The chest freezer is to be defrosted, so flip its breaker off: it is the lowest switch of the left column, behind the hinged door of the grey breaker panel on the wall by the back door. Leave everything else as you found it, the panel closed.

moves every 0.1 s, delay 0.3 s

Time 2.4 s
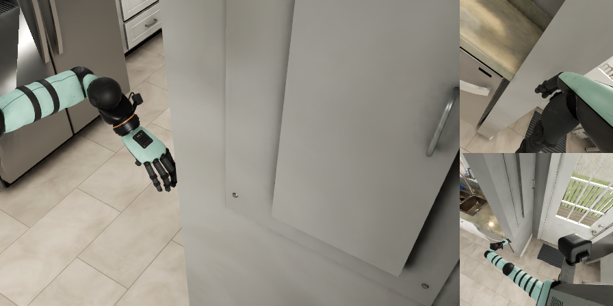C544 R453720463500600500585500447096t515488623i526605624m505606625r484606622l460602603e371660439

hold
R501502502502500498500t500503501i500497501m500496500r500496500l501497501
R501505504505500495500t500507501i499493501m500493500r501493500l501495503
R500507504508499492500t500510501i499490501m500490500r501490500l502493503
R498506502511499490500t500511500i499490500m500489500r501490500l501494503
R495504497512499489500t500510500i499490500m500489500r501490500l501495502
R491500492512500488500t500510500i499490500m500489500r501490500l501494502
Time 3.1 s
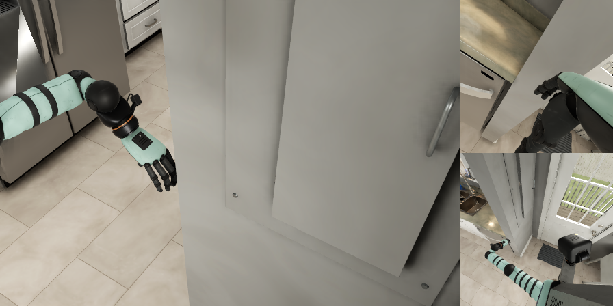C544 R454721465505600505585498447092t515493624i525600626m505601625r484601622l461598605e370664438

R488496487513500488500i499490500m500490500r501490500l502492502
R486493484513500488500t500506500i500497500m500495500r500495500l502491501
R485490479513500488500t500505500i500497500m500496500r500496500
R484486475514500488500m500499500
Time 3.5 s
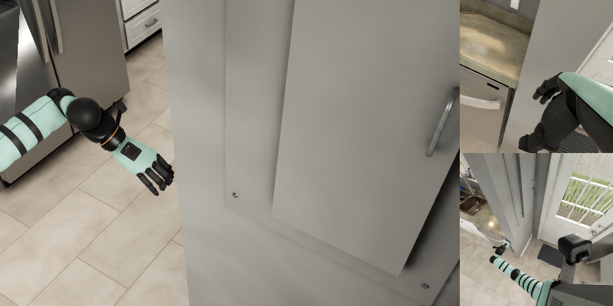C544 R451721463522595523584493447066t515506624i524586626m505587625r486588622l463590608e361685428

R485482470514500488500t500510500i500494500m500497500
R486479468514500489500t500501500i500499500m500499500
R489476466514500489500
R494472464514501489500m500501500
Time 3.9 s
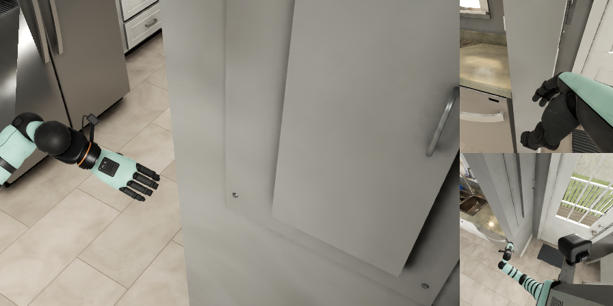C544 R445715454538582542583489445056t515512624i524582626m505582625r486582622l465582609e349703413

R500468463514501489500
R507465465514502489500
R514464467513502489500
R521463471512502490500
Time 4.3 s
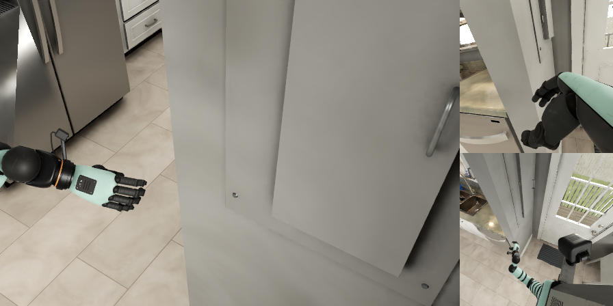C544 R442703439551564557581488442054t515513624i524581626m505582625r486582622l465582609e338713396

R526464474511502491500
R530465476510502492500
R531466475509502493500
R531467476509501493500
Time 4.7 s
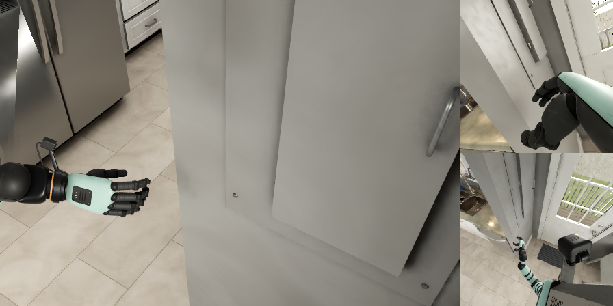C544 R449686426561544566577487438055t515512624i524581626m505582625r486582622l465582609e336716386

R531467476509501493500
R531466476509501493500
R531465476509500493500
R531466476509499494500
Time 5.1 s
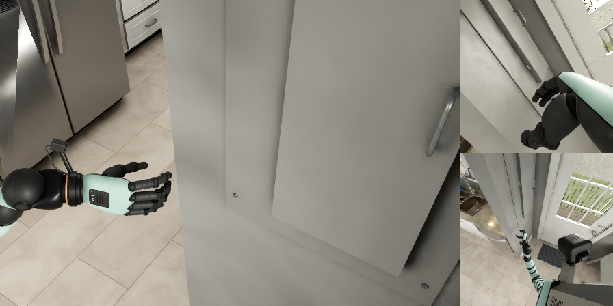C544 R463670415566528570574487434055t515512624i524581626m505582625r486582622l465582609e345714382

R531467475508499494500
R531466475508498494500
R530466474509497495500
R529466473509497495500
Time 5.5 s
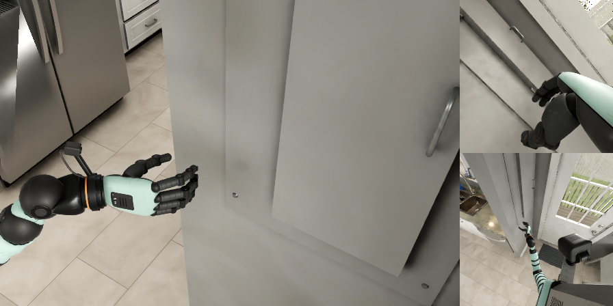C544 R477654405568512573573489433055t515512624i524581626m505582625r486582622l465582609e358709377

R529467473508497495500
R529466473508496496500
R528465472509496496500
R527465472508496496500
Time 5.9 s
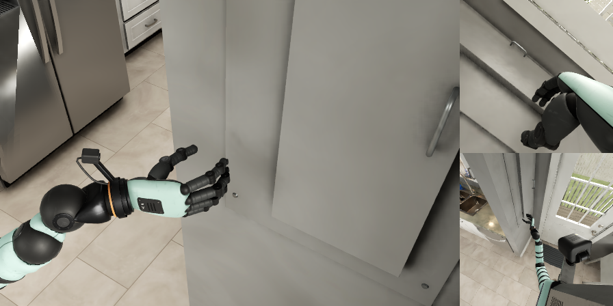C544 R491638393565496576576492435055t515512624i524581626m505582625r486582622l465582609e373700369

R526465472508495496500
R526465471508495496500
R524466471508496497500
R522467473508496498500
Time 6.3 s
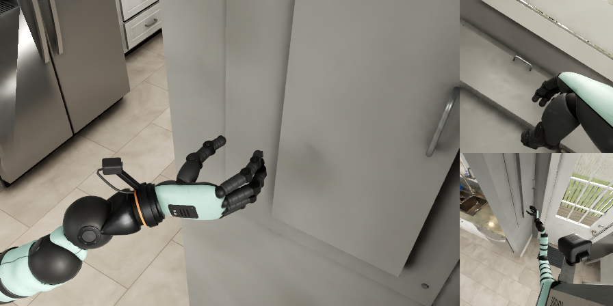C544 R503622381559482579580495440055t515512624i524581626m505582625r486582622l465582609e386687360

R518471477507496498500
R514477481505497499500
R509486488504499500500
hold
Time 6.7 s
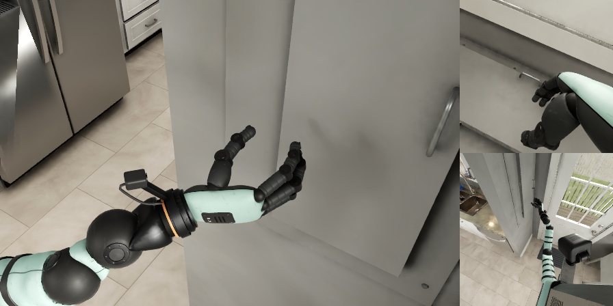C544 R513607369552470580584498445055t515512624i524581626m505582625r486582622l465582609e396670351

R500500500
hold
hold
B504500500
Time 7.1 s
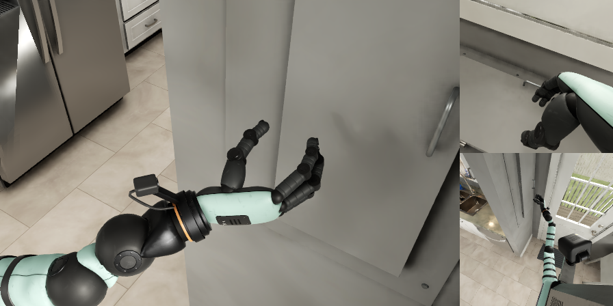C544 R516601364550466580585500447055t515512624i524581626m505582625r486582622l465582609e399661347

B514500500
B529499500
B542498500
B551498500
B556499500
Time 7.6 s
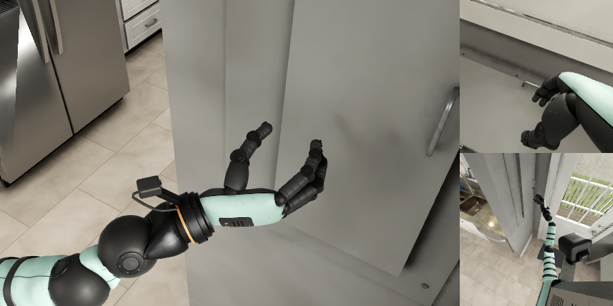C544 R518602363550466579585501447055t515512624i524581626m505582625r486582622l465582609e401661346

B556499500
B550499500
B541499500
B528499500
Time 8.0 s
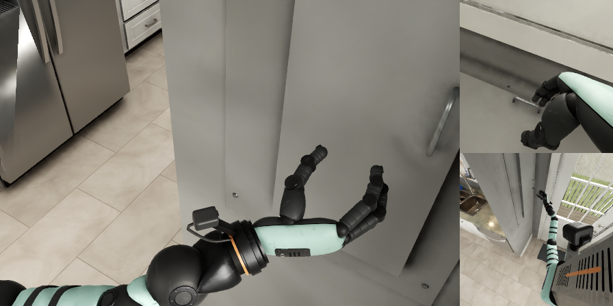C544 R536601351550466579585500447055t515512624i524581626m505582625r486582622l465582609e419661334

B513499500
hold
hold
hold
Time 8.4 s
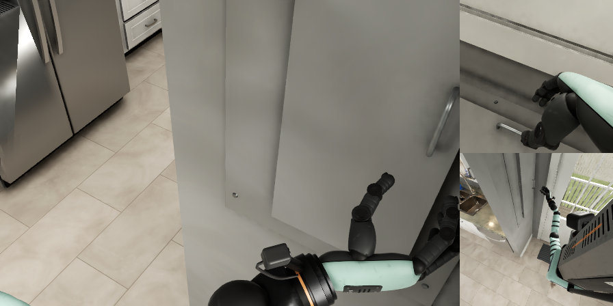C544 R552601340550466580585500447055t515512624i524581626m505582625r486582622l465582609e434661323

hold
hold
R502496507t500503500i500498500m500497500r500498500l501496500
R505492515t500506500i499494500m500494500r501494500l502493500
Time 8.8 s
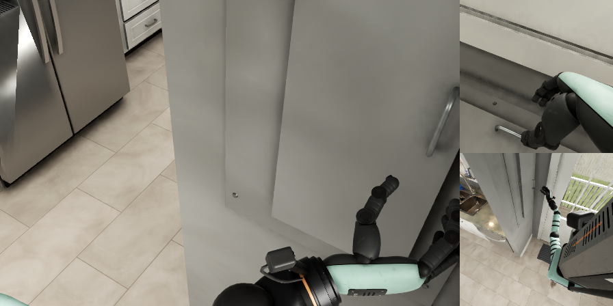C544 R552601340550466580585500447055t515512624i524581626m505582625r486582622l465582609e435661323

R507488522t500509500i499491500m500491500r501491500l502490500
R509488524t500511500i499489500m500490500r501489500l501494500
R511489525t500504500i499494500m500495500r500495500l501494500
R512488524t500503500i500496500m500495500r500496500
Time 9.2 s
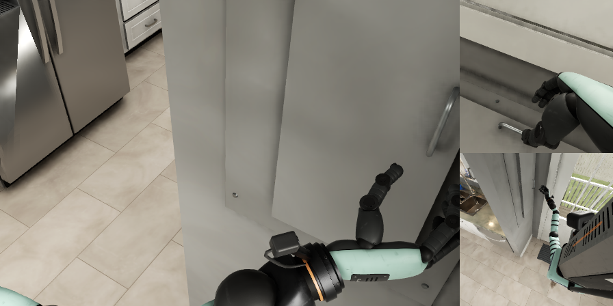C544 R554599345550466580585500447047t515516624i523578626m505578625r486578622l466577609e436660325

R512490521i500497500m500499500r500498500
R510492517t500507499i500495499m500498500
R507495513t500502500i500500499
R505496509i500501500
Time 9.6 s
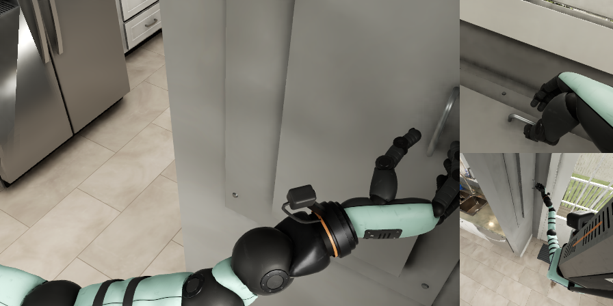C544 R558594356550466580585500447032t515523624i522569626m505570625r487570622l467570609e439655332

R503498504
R501499502
hold
hold
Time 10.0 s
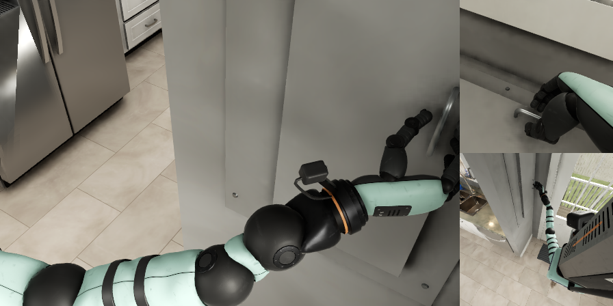C544 R561591361550466580585500447028t515526624i522568625m505569625r487569622l467570609e441650336

Rt500502500i500497500m500498500r500498500l500499500
Rt500505500i499494500m500495500r500495500l501495500
Rm500495500r500495500
Rt500505500i499494500m500495500r500495500l501496500
Rt500504500i499494500m500495500r500495500l501496500
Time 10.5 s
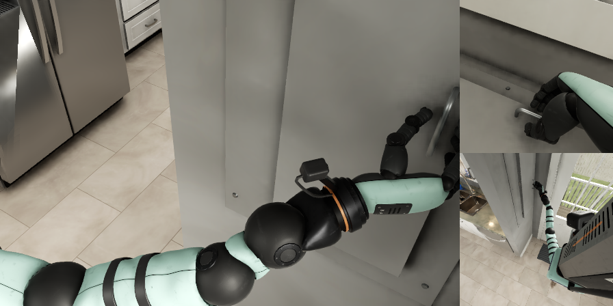C544 R562591361550466580585500447027t515526624i522568626m505568625r487568622l467569609e442650336

Rt500504500i499494500m500495500r500495500l501496500
Rt500504500i499493500m500495500r500494500l501496500
Rt500505500i499493500m500495500r500494500l501496500
Rt500505500m500495500r501494500l501496500
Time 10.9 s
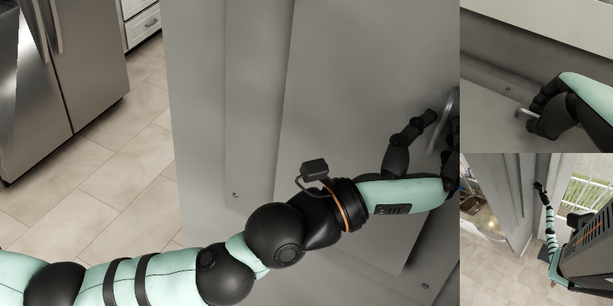C544 R562591361550466580585500447014t515532624i522560626m505562625r488562622l468564609e441650336

Rt499500500i500498499m500494500r501494500l501496500
Rt500506498i499492497m500499499r500495500l501495500
Rt502518494i499486495m500497498r501494500l501493500
Rt504529487i499482492m500495496l502492500
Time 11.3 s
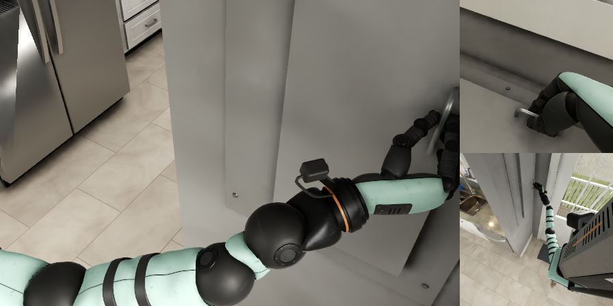C544 R562591361550466579585500447005t515536625i521555627m505555626r489555622l470559609e441650336

Rt504532485i498481492m500494497
R498500499t505532485i498480491m500494497l500497499
R494500495500502500500i498479491m500495498l500496499
R489501489500504500500t505529486l500496499
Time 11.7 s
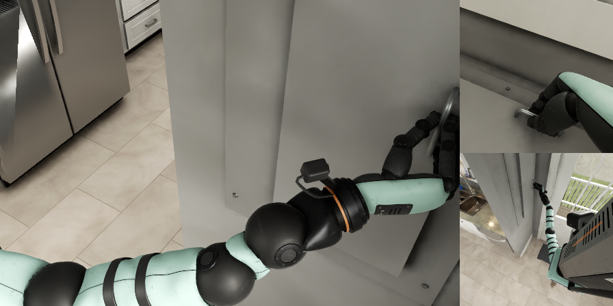C544 R562591361550466579585500447000t515537624i521552626m505552624r489548622l471552610e442649336

R483501484500506500500i498478490m500498499l500497499
R477501481500508500500t505527487m500496498l499498499
R470501479500511500500l499499500
R463501477500513500500l498499500
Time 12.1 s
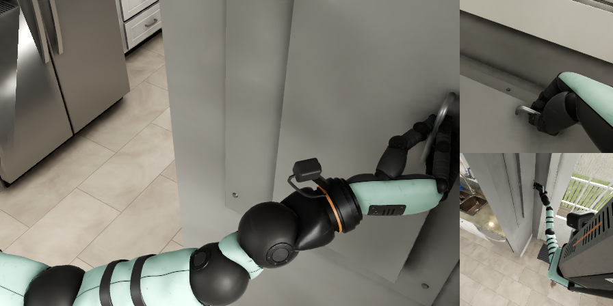C544 R559591359552466578583500445000t514541623i521551626m505549623r489547622l471549609e440653336

R458501479500513500500l498499500
R455501482501514499500t506527487i498482492l498498499
R453500486501514499500l498498499
R452500490500514500500l498499500
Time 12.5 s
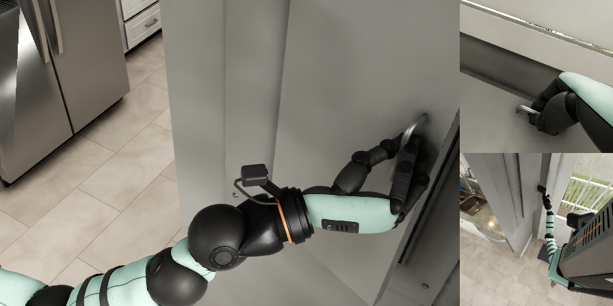C544 R546591351564466569573500432000t514541623i521550625m505548623r489547622l472549609e435668336

R453500495500514500500l497500500
R454500499501513499500l497500500
R458499502501512499500l497499500
R460499505500512499500l497500500
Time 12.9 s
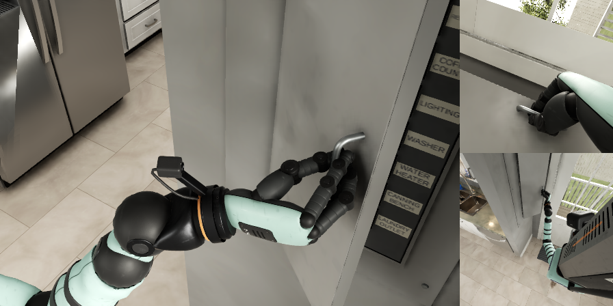C544 R526591345577466554557500418000t515540623i521550625m505548622r489547622l472548609e427681343

R460499508500513499500
R458500512501513500500
R457500517501514500500
R457500522500515500500
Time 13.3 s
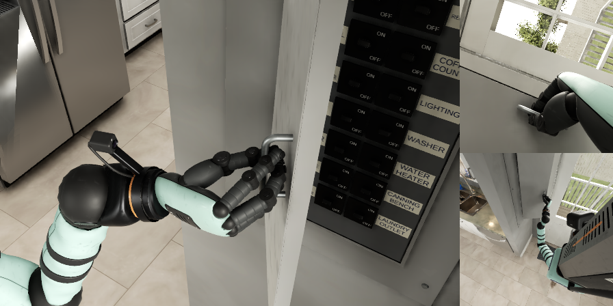C544 R508591346585466539542499409000t514540624i521549625m505548622r489547622l472549609e423684360

R460501525500514501500
R463501527501513500500
R469501526501512500500
R475501523500511500500
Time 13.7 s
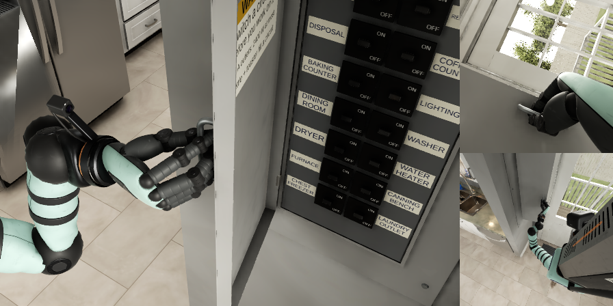C544 R490591354591466521522499402000t514540624i521549625m505548622r489547622l471549609e419681382

R482501517500508500500
R486501513500505500500
R491501506501503499500
Rt507529486i499484493m500498499l499500500
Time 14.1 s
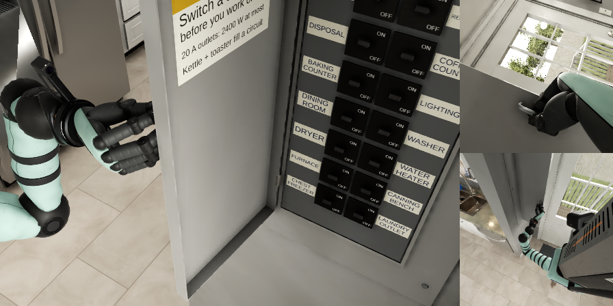C544 R478591366594466504504500400000t514540624i521549625m505547622r489547622l471550609e409679399

hold
R496501498500500500500
hold
Rt506523490i499487495l499499500
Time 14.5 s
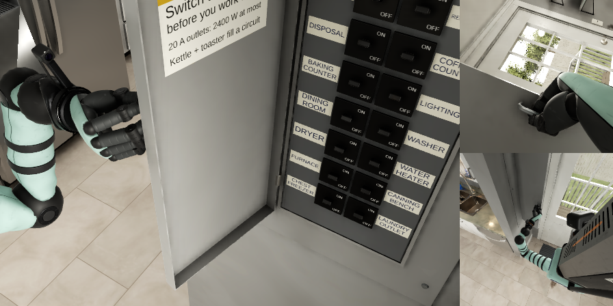C544 R475591370594466499499500400000t514540624i521549625m505547622r489547622l471550609e406679403

R496501497t502509497i500495498m500499500
R495501497t500499500i500501500m500501500l500501500
R494502498r500501500
R492503498i500502501m500502500r500502500l500502500
R489504498t501503499i500503501m500503501r500502500l500502500
R485506498t501503498i501508502m500504500r500503500l500502500
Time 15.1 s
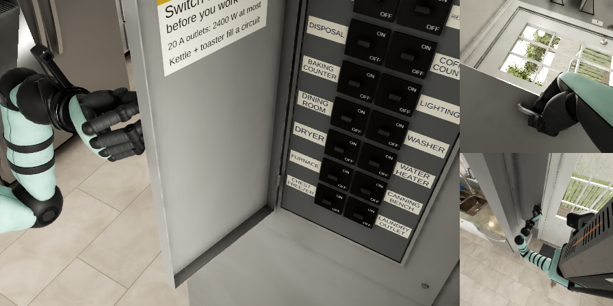C544 R475591370594466499499500400000t514536625i521548625m505547622r489547622l471549609e405679403

R477511496500501498500t501501498i501510500m500508501r499507500l498511501
R471517493499502495500t501497498i501514500m500512501r499516501l497512500
R473524486497503490500t501490500i501514499m500514502r499516500l498509500
R480530477495504486500t500491501m500511502l498509500
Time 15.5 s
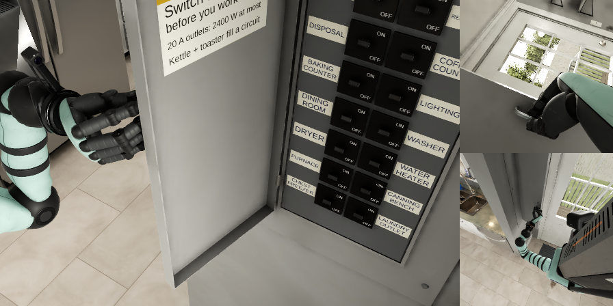C544 R470593369594466499499500400005t514532625i521551626m505551623r489550622l471552609e403681403

R490534469493501486500t500495501m500506501r499506499
R500534466492497487500t500499501
R510532465492492490500t500501500m500501500
R517529465493488494500
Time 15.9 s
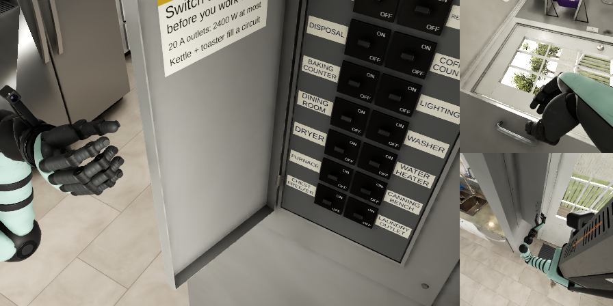C544 R459603363588453497495496400025t515526624i522566626m505566625r488566622l468564609e391699391

R521528467494486499500
R524527471494485503500
R527525476495485505500
R530523482495485506500
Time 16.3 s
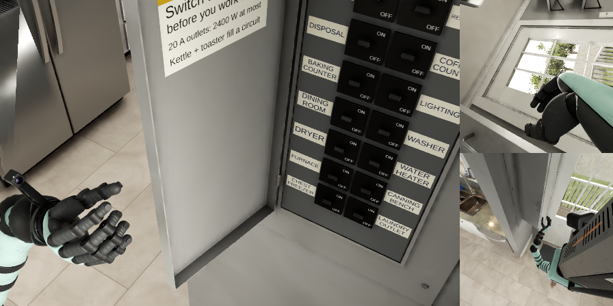C544 R462616348580441513505484401028t515525624i522568626m505568625r487569622l467569609e377715361

R532521488495484507500
R532519492494484507500
R530517497494485506500
R528516501495485506500
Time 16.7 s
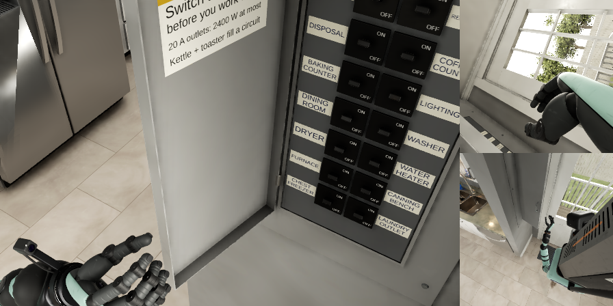C544 R474628338577448536528477407028t515525624i522568626m505568625r487569622l467569609e368718348

R527514505495484507500
R526513508494484507500
R523512511494485506500
R521512514495485506500
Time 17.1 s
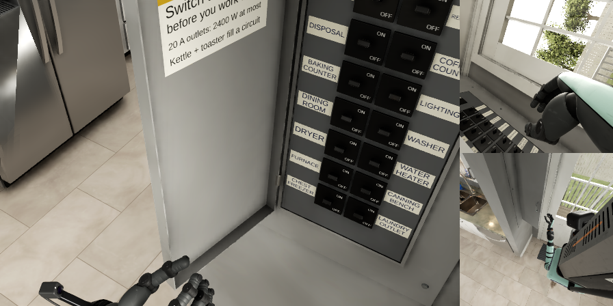C544 R487637337571459558552475418028t515525624i522568626m505568625r487569622l467569609e373717342

R521511517495485507500
R520511518494485507500
R519511519494485507500
R518511520495485507500
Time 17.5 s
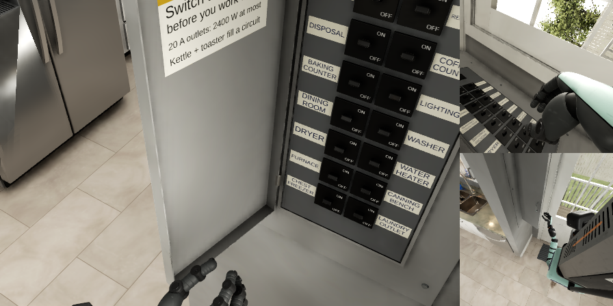C544 R497644342558470576572476435028t515525624i522568626m505568625r487569622l467569609e383713335

R517510521495485507500
R516511521494485508500
R516511521495485508500
R516511521495485508500
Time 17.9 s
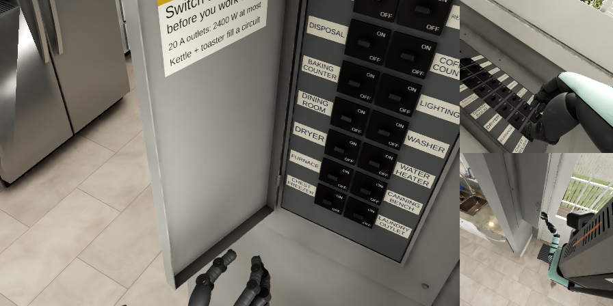C544 R505650351541482589587480455028t515525624i522568626m505568625r487569622l467569609e394707329

R514510521495486509500
R512509519495487508500
R510509516496490507500
R508506512497493506500
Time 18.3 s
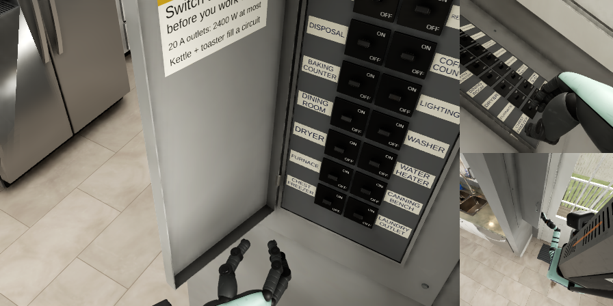C544 R511655361521492598597489479028t515525624i522568626m505568625r487569622l467569609e407698325

R504503508498495504500
hold
R500501500499500500500
hold
